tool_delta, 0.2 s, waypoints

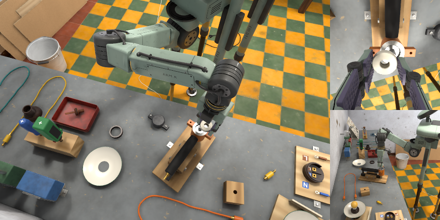R 140 637 282, 0 100 -1, -79 1 61, 39. Base. Camera 824, 0 89 47, 100 0 0

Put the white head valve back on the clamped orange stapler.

R500515508499499500491 B500500500
